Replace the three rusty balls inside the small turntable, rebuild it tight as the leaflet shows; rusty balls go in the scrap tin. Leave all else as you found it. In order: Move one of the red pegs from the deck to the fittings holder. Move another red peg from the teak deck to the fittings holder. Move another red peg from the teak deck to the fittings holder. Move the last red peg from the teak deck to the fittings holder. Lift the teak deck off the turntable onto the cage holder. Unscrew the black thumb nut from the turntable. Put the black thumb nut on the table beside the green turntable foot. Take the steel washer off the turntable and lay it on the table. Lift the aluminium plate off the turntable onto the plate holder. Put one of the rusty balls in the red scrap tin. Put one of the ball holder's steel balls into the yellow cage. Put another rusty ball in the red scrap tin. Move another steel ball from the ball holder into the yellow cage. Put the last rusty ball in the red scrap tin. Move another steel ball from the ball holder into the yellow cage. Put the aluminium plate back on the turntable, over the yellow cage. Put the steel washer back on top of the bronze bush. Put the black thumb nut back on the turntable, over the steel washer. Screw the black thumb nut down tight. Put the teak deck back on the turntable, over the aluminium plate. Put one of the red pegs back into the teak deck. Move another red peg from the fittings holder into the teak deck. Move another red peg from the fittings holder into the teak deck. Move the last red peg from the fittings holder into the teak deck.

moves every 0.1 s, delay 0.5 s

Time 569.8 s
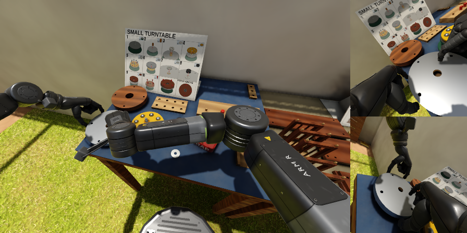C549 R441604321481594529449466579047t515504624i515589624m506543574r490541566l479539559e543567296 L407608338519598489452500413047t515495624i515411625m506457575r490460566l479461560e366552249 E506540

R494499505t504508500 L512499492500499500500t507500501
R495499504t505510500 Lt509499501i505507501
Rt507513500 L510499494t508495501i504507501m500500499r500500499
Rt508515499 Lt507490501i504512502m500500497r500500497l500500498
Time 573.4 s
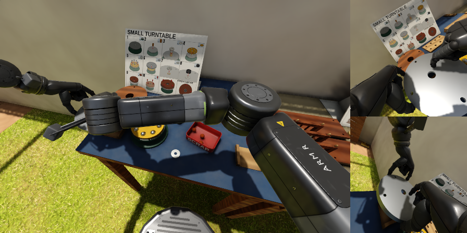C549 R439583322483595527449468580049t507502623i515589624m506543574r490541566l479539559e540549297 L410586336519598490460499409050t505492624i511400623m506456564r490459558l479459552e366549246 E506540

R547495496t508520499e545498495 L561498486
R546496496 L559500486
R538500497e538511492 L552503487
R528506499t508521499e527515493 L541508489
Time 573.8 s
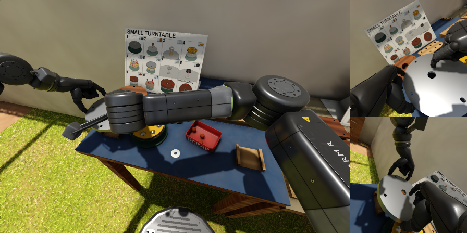C549 R453581320482595527449468580049t507502623i515589624m506543574r490541566l479539559e554548298 L425584334519598489459498409050t505492624i511400623m506456564r490459558l479459552e367548251 E506540

R514511501 L526512491
R504512502t508522499 L515515492
R497508502t508523499 L509510493
L509504493
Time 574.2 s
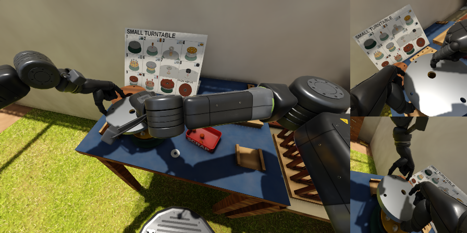C549 R472580318483595527449468580050t507501623i515589624m506543574r490541566l479539559e572548297 L444584332519598489459498409050t505492624i511400623m506456564r490459558l479459552e370546259 E506540

hold
hold
hold
hold
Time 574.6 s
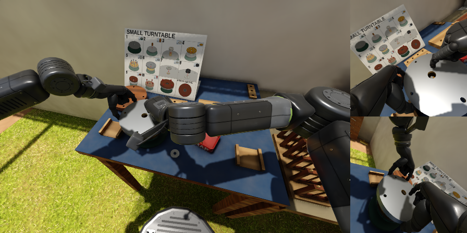C549 R480585317483595526449469580051t506501623i515589624m506543574r490541566l479539559e579553295 L452588331519598489459497409050t505492624i511400623m506456564r490459558l479459552e372547264 E506540

R497499504 L508503494
R497503504 L508506494
R497503504 L508506494500503499500
L509501494
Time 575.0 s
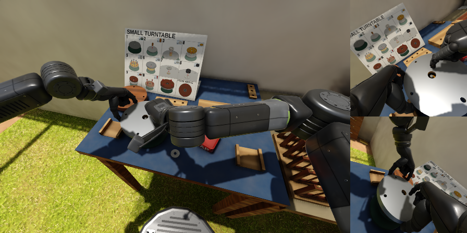C549 R480587317483595526449469580050t506501623i515589624m506543574r490541566l479539559e580554295 L452590331519598489459498409050t505492624i511400623m506456564r490459558l479459552e372547264 E506540

hold
hold
hold
R496498503 L509501494
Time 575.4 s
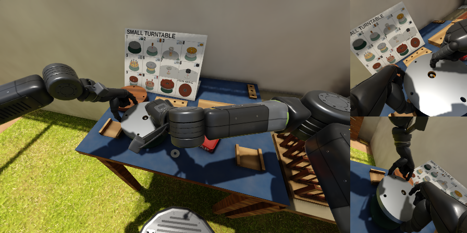C549 R480588317483595526449469580050t506501623i515589624m506543574r490541566l479539559e580555295 L452592331519598489459498409050t505492624i511400623m506456564r490459558l479459552e372548264 E506540

R496500503 L508503494
R496502503 L508505494
R496502503 L508504493
R496501503 L508503493
R495499504 L507501494
R496497503 L507499493
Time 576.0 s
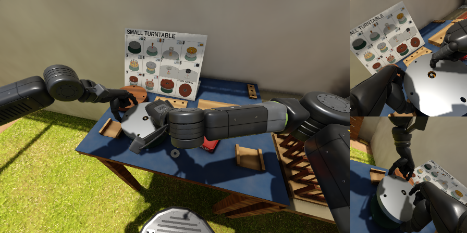C549 R480589317483595526449469580050t506501623i515589624m506543574r490541566l479539559e580555295 L452592332519598489459498409050t505492624i511400623m506456564r490459558l479459552e372548264 E506540

R497496502t509524499 L508499492
R498496501 L510499491
R499496502 L511499492
R499496504 L511499494
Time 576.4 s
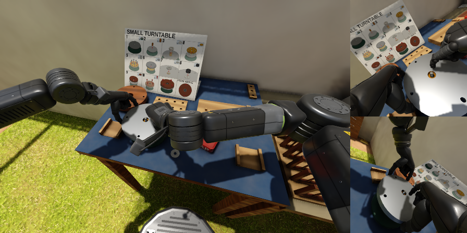C549 R479591317483595526449469580050t506501623i515589624m506543574r490541566l479539559e579557295 L451594332519598489459498409050t505492624i511400623m506456564r490459558l479459552e372549264 E506540

L511499495
R497496505 L509500495
L508500495
R495496504 L507499494
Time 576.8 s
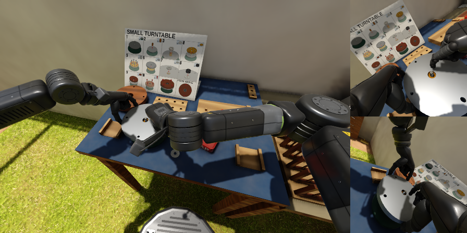C549 R479591317483595526449469580050t506501623i515589624m506543574r490541566l479539559e579557295 L451594332519598490459498409050t505492624i511400623m506456564r490459558l479459552e372549263 E506540

R495496502
L508498492
R497496502 L509498492
hold
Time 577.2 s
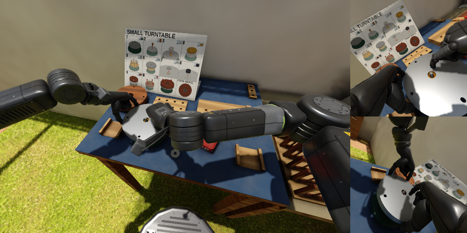C549 R480591317483595526449469580050t506501623i515589624m506543574r490541566l479539559e580557295 L452594332519598490459498409050t505492624i511400623m506456564r490459558l479459552e372549264 E506540

hold
hold
hold
hold
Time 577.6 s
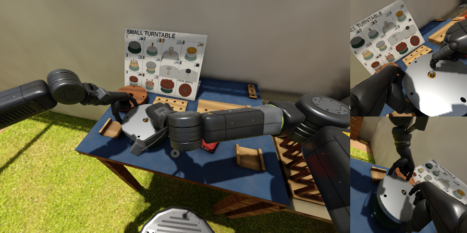C549 R479592317483595526449469580050t506501623i515589624m506543574r490541566l479539559e579558295 L451595332519598489459498409050t505492624i511400623m506456564r490459558l479459552e372549264 E506540

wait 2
R497497503 L509500494
R497499503 L509503494
R497501503 L509504493
R497501503 L509504493
R497500503
hold
R497497503
hold
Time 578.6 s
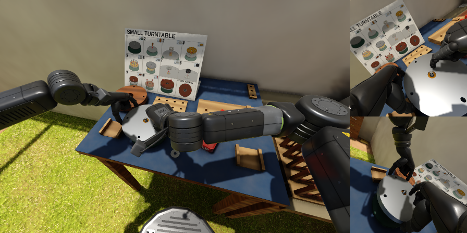C549 R479592317483595526449469580050t506501623i515589624m506543574r490541566l479539559e580558295 L451595332519598489459498409050t505492624i511400623m506456564r490459558l479459552e372549264 E506540

hold
hold
hold
R500497501 L506500496499504499500t505498501i502508502
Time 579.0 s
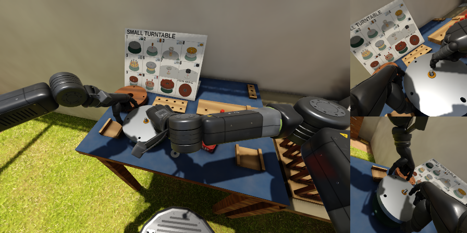C549 R480594317483595526449469580050t506501623i515589624m506543574r490541566l479539559e580559294 L452597332519598490459499409050t505492624i511400623m506456564r490459558l479459552e372549264 E506540

R503497500 L503500498499505499500t499500500i500500501
R505497499e506498499 L501499500499505499500t500501500i500499500
R506497498t506521499 L499499501499505500500t500502500i500499500
R506497498t504518499 L497499502500504500500t501503500
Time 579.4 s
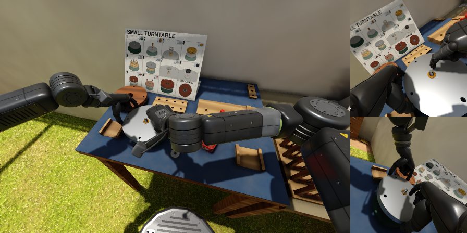C549 R480594317483595526449469580050t506501623i515589624m506543574r490541566l479539559e580559294 L452597332519598490459499409050t505492624i511400623m506456564r490459558l479459552e372549264 E506540

R506497498t503515499 L496499503500503500500t500503500i500499500
R506497497t503512499 L495499504500503500500i500499500
R507496495t502508499 L494498505500503500500t504506500i502503501m500501504r500500502l500501502
R507493495t502505500 L494494505t507506501i503507502m500500506r500500504l500501504
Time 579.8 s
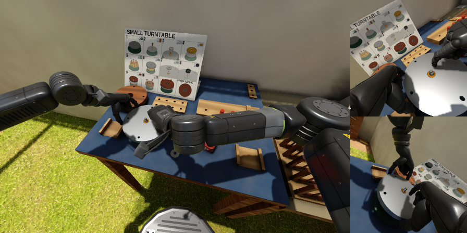C549 R481593317483595527449468580045t511506623i515589624m506543574r490541566l479539559e581559294 L451597332520597488456498410052t505493624i510396623m506456564r490459558l479459552e372550264 E506540

R507489496t501501500 L495489503t507505501i503507502m500501507r500501503l500501503
R505480497t500497500 L497479502t505502500i502505501m500500506r500500502
R503474497t501489500 L499473500t503500500r500500502l500500502
R501478498t500488500 L501478499t502500500r500500502l500500503
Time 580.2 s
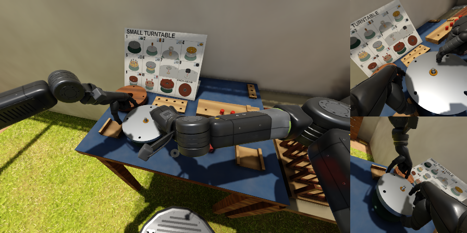C549 R483593316482595527450467580036t513515623i515589624m506543574r490541566l479539559e583559293 L449597334519597487452498412055t505496624i511395623m506456564r490459558l479459552e372550264 E506540

Li501501500m500500501r500500502l500500502
Rt500495500 Lt501500500r500500502l501500502
Rt501498500 Lr500500502
Lr500500502
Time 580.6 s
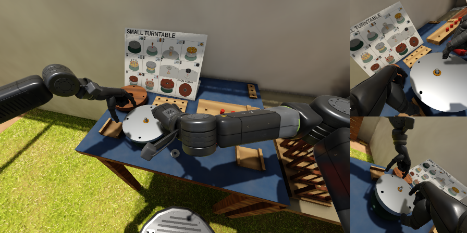C549 R485588315482594528450467580035t514516623i515589624m506543574r490541566l479539559e585557293 L447592335519597487451498413056t513501624i514404625m506457573r490459561l478460556e372549264 E506540

Ll500501501
Lr500501501
hold
hold
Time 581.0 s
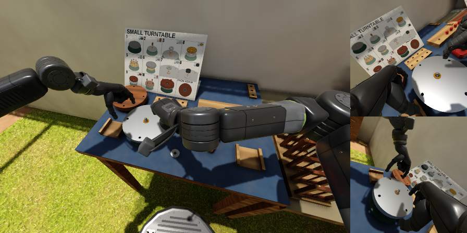C549 R485584314482594527450467580046t514505623i515589624m506543574r490541566l479539559e585554293 L447588335519597487451498413056t514501624i515405625m506457574r490459564l478460559e372548264 E506540

R505502494497507499500t500503496i500495492e495496502 L496498500501499501500
R510505488493514498500t500508489i501489484e488495504 L491498501502499503500
R515508481488523497500t501511484i501490485e480496507 L484498502502498504500
R518512478485528497500t501510491i500498499e474501508 L480499503503497505500
R519514479484532496500t500514496i501489498m500500498r500500498l500501499e472495509 L476498505504496506500
R517516481484532495500t500501497i500498497m500500501r500499500l500501500e474483508 L473498505504496507500
R515516485487527496500t500506499i501492496m500500499r500500499l500500499e479478505 L472498505504495508500
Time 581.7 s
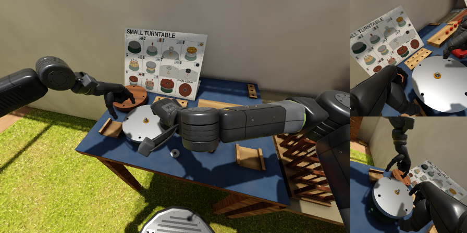C549 R486585314483595527452468581045t515505622i515587622m506543574r490541566l479539559e585553293 L447588335519597487451498413056t515501624i515405625m506457574r490460566l478461560e372548264 E506540

R512518487490519497500t500495498i500505499m500500501r500500501l500500501e487482503 L472498504504495507500
R511523489494510498500e495491501 L476498504504496507500
R509527491497504499500m500500501e499501500 L480498504503497505500
R506528494 L485498503503498505500
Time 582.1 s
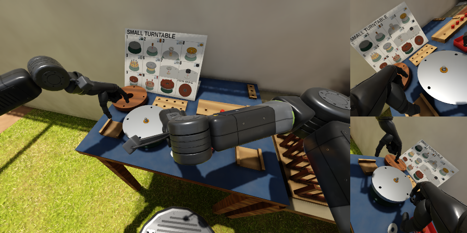C549 R491589308492598516476483595029t516517609i516578612m506543574r490541566l479539559e577553296 L441589337514599491454498411056t515501624i515405625m506457574r490460566l478461560e370548261 E506540

R503525496 L488499501502498503500
R501516498 L494499500
hold
hold
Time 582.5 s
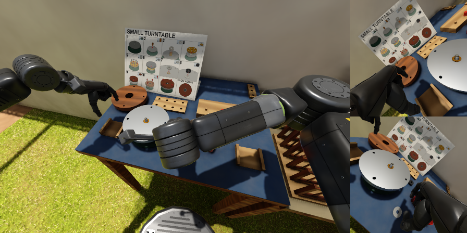C549 R497597301499600501508499600025t516519607i517575608m506543574r490540566l478539559e572546297 L429588339505600497460499408056t515501624i515405625m506457574r490460566l478461560e369548257 E506540

hold
hold
R501505499
R500512499
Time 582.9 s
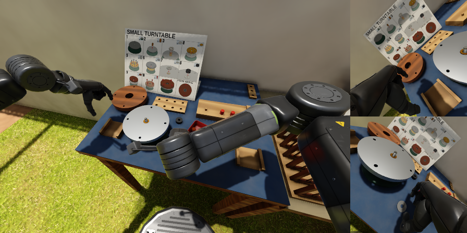C549 R499607300500600500509500600027t516517607i516576608m506543574r490540566l478539560e572551297 L423588340500600500462500407056t515501624i515405625m506457574r490460566l478461560e368548255 E506540

R500516499
R500514499
R501511499
R501509499
R501506499
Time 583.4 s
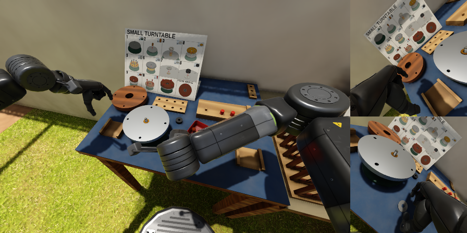C549 R498608300500600500509500600027t516517607i516576608m506543574r490540566l478539560e572551297 L423588340500600500462500407056t515501624i515405625m506457574r490460566l478461560e368548255 E506540

hold
hold
hold
Rt500505500i500495500
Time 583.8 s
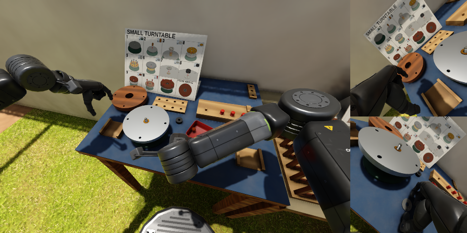C549 R498614300500600500508500600027t516517607i516576608m506543574r490540566l478539560e572555297 L423588340500600500462500407056t515501624i515405625m506457574r490460566l478461560e368548255 E506540

hold
Rt501504500
Rt501502500i501495500
hold
Rt500501500i500495501
Rt499496500i500496501
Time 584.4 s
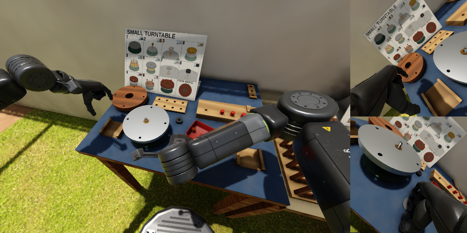C549 R498615300500600500509500600027t516517607i516576607m506543574r490540566l478539560e572556297 L423588340500600500462500407056t515501624i515405625m506457574r490460566l478461560e368548255 E506540

Rt500498500i500500501
Rt500502499i500498499m500500499r500500499l501500499
Rt501506499i501497499m500500497r500500497l501500497
hold
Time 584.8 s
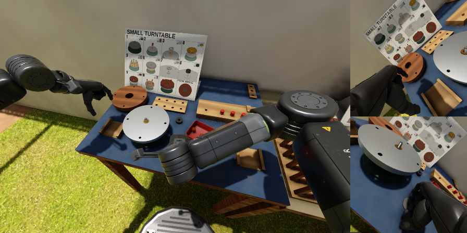C549 R498615300500600500509500600019t517523607i517570607m506543574r490540566l478539560e572556297 L423588340500600500462500407056t515501624i515405625m506457574r490460566l478461560e368548255 E506540

Rt500504499i500496499m500500497r500500497l500500497
R500497499i500496499m500500497r500500497l500500498
R500494499m500500497r500500497l500500498e498493501
R500490500m500500497r500500497l500501498
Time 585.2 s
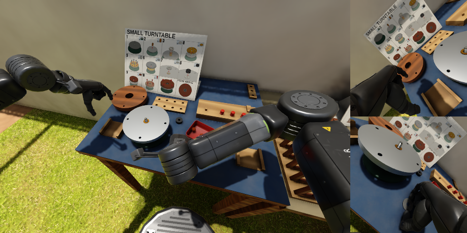C549 R498615300500600500509500600019t517522606i517568608m506543574r490540566l479539559e572556297 L423588340500600500462500407056t515501624i515405625m506457574r490460566l478461560e368548255 E506540

R501488500
R501485499m500500497r500501498l500501498
R501480499
R500471500
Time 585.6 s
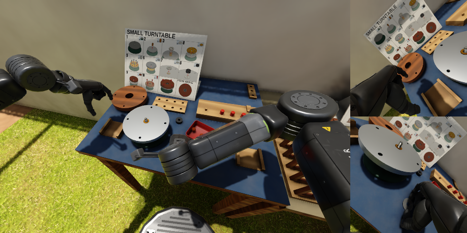C549 R498615300500600500509500600016t517524607i517567608m506543570r490540562l479539556e571556297 L423588340500600500462500407056t515501624i515405625m506457574r490460566l478461560e368548255 E506540

R499460501m500501499r499501499e500468500
R492455507500499500500e495458499
R480457518500498500500e486460499
R467465530500496500500
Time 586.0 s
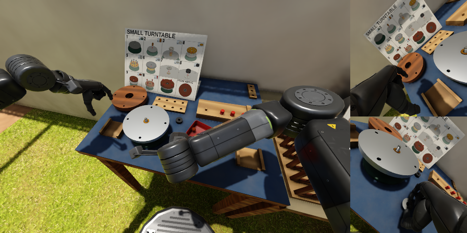C549 R498611300500600500509500600016t517525607i517568608m506543567r490540559l478540553e572553297 L423588340500600500462500407056t515501624i515405625m506457574r490460566l478461560e368548255 E506540

R460473537500495500500
R457479540500494500500
R457482540501494500500
R463485535501495500500
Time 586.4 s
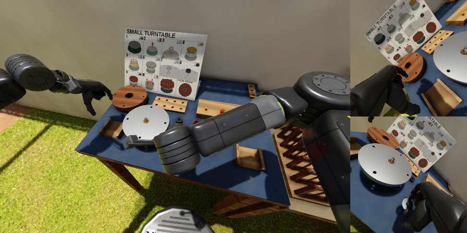C549 R497598301500600500508500600016t517525607i517568608m506544565r490542558l478541553e571542297 L423588340500600500462500407056t515501624i515405625m506457574r490460566l478461560e368548255 E506540

R472490527501496501500
R483495517e484497499
Re492497499
R499499501
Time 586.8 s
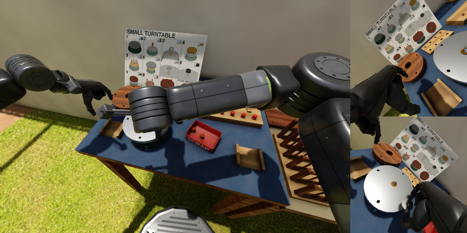C549 R483587313500600499502501600016t517525607i517568608m506544564r490542558l478541553e562535297 L423588340500600500462500407056t515501624i515405625m506457574r490460566l478461560e368548255 E506540

R501499499501500500500
hold
hold
R500505499501500504500
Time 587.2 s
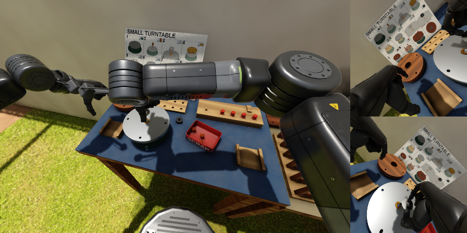C549 R471583324500600499497501600016t517525607i517568608m506544564r490542558l478541553e552535297 L424588340500600500462500407056t515501624i515405625m506457574r490460566l478461560e368548255 E506540

R500511498501500508500
R501515498500500509500
R501512498500500508500
R501510499500500505500
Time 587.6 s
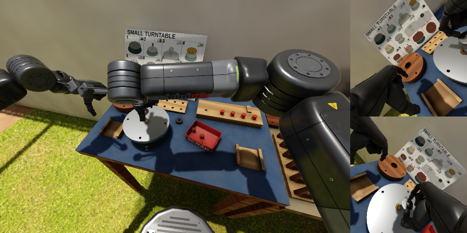C549 R471583325500600500497500600016t517525607i517568608m506544564r490542558l478541553e551534297 L424588340500600500462500407056t515501624i515405625m506457574r490460566l478461560e368548255 E506540

R501509498
R501505499
hold
R501499499
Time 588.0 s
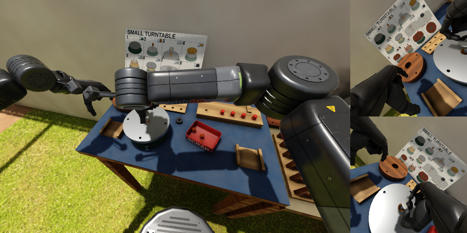C549 R470587325493600500497499600016t517525607i517568608m506544564r490542558l478541553e555538298 L424588340500600500462500407056t515501624i515405625m506457574r490460566l478461560e368548255 E506540

hold
hold
hold
R501501499
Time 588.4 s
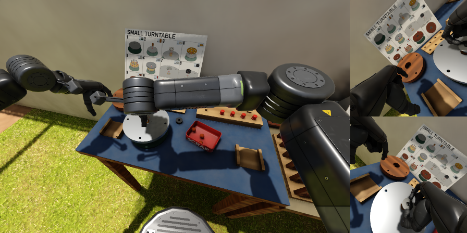C549 R470591325489599500497499600016t517525607i517568608m506544564r490542558l478541553e556541298 L424588340500600500462500407056t515501624i515405625m506457574r490460566l478461560e368548255 E506540

R501504499
R501506499
R500507499
R500508499
R500508498
hold
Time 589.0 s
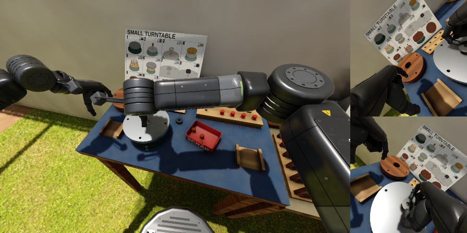C549 R470591325489599500497499600016t517525607i517568608m506544564r490542558l478541553e556541298 L424588340500600500462500407056t515501624i515405625m506457574r490460566l478461560e368548255 E506540

hold
hold
hold
hold
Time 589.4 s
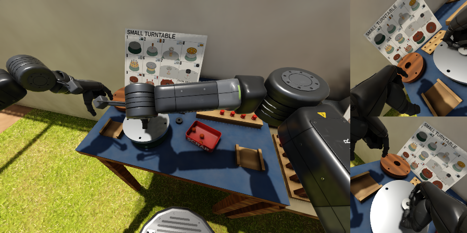C549 R470594325489599500497499600016t517525607i517568608m506544564r490542558l478541553e556543298 L424588340500600500462500407056t515501624i515405625m506457574r490460566l478461560e368548255 E506540

Rt500501500i501497499 Lt500494500i500508500
Rt500499500i500499500 Lt500489500i500513500
Ri500501500 Lt500488500i500514500
R501500499t500498500i500502500 Lt500489500i500507500
Rt500497500i500503500 Lt500491500i500505500
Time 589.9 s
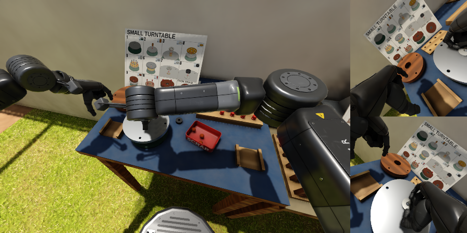C549 R470595325489599500497499600016t517525606i517568608m506544564r490542558l478541553e556544298 L424588340500600500462500407056t515501624i515405625m506457574r490460566l478461560e368548255 E506540

Rt499494500i499507499m500499504r500500502l500500502 Lt500497500i500504500
Rt499493500i499507499m500500506r500500504 Lt500498500
Rm500500506r500499503l501497503 Lt500497500i500505500
Rt500498500m500500505r500500502l501498503 Lt502480496i502520496m500500498r500499498l501499498
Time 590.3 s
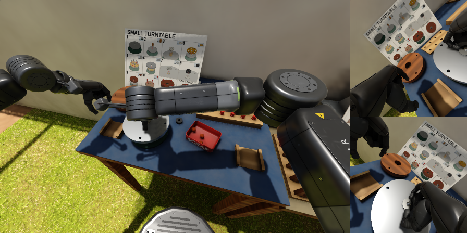C549 R470595325489599500497499600017t517524606i517569608m506544564r490542558l478541553e556544298 L424588340500600500462500407038t515490624i515419625m506457574r490460566l478461560e368548255 E506540

Rm500500504r500500502l501499503 Lt500497500i500503500m500500501r500499500l501500500
Rr500500502 Lt500504500i499494501m500500501r500500501
Rr500500502l500500502 Ll500500501
Rr500500502
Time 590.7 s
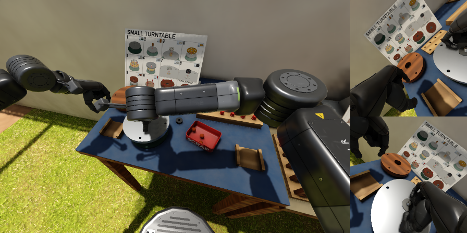C549 R470596325489599500497499600027t516518606i516576608m506544569r490541560l478541554e556544298 L424588340500600500462500407030t515485624i515423625m506457574r490460566l478461560e368548255 E506540

Rr500500502l500500502
R501492499
R502482499r500499501
R510477498r500499501 L505496499
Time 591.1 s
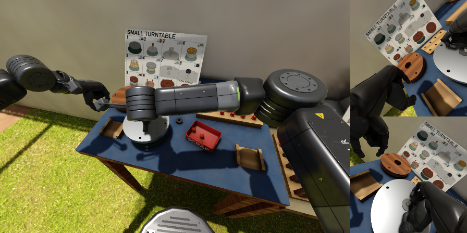C549 R470596325489599500497499600029t516517607i516577607m506544574r490541563l479539558e556544298 L424588340500600500462500407023t515480624i515427625m506457574r490460566l479461560e368548255 E506540

R523482496500498499500e521488498 L514491498
R541490493500497498500e538491496 L531489498501499501500
R555495491500496498500e552494492 L548492498
R565497490500496498500e562499487 L563496497500499501500
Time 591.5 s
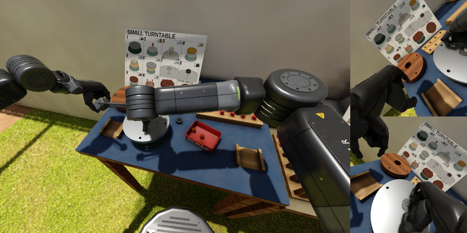C549 R470594325489599500497499600029t516517607i516577607m506544574r490541565l478539560e556544298 L424588340500600500462500407027t515483624i515424625m506457574r490460566l479461560e368548255 E506540

R569499489500495497500e565499481 L571499497500499500500e527491544
R571499488500495496500e566500475 L574499497500498500500e533491548
R571499488500495496500e567500467 L575499497e540490551
R571499488500495497500e565503461 L574499496500498500500e546493549
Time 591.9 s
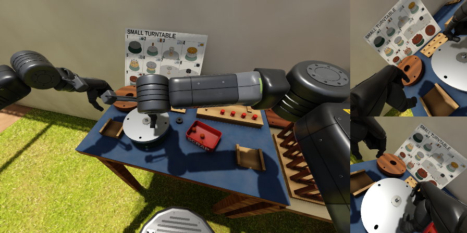C549 R480588323490600500494499600029t516517607i516577607m506544574r490540566l478539560e564539298 L431586340500600500463500407027t515483624i515424625m506457574r490460566l479461560e370547258 E506540

R571499489500495497500e563504454 L575499496e552493547
R568499489500496497500e557505450 L574501496500498500500e557495544
R562499490500496497500e549505450 L573506497500498500500e560497539
R551498491500497498500e538505455 L562518497e555505531
